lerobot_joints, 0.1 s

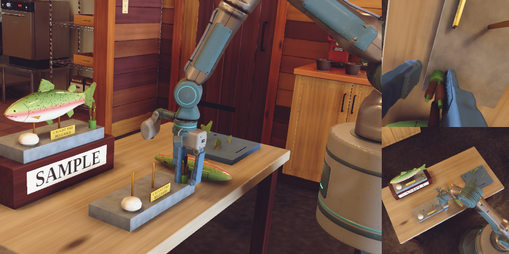R joints -11 51 105 0 23 116, 555 105 46, 1 0 -100, 97 -25 1, 36. Torso joints 270. Base. Camera 218 1286 547, 25 -93 -27, -96 -28 8
{"j1.pos": -11.4, "j2.pos": 50.8, "j3.pos": 105.1, "j4.pos": -0.4, "j5.pos": 23.2, "j6.pos": 116.0, "grip.pos": 40, "t1.pos": 270.1, "forward.pos": 0.0, "left.pos": 0.0, "turn_left.pos": 0.0}

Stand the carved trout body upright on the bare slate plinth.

{"j1.pos": -11.4, "j2.pos": 50.4, "j3.pos": 105.2, "j4.pos": -0.4, "j5.pos": 23.5, "j6.pos": 116.0, "grip.pos": 40, "t1.pos": 270.1, "forward.pos": 0.0, "left.pos": -0.2, "turn_left.pos": 0.0}
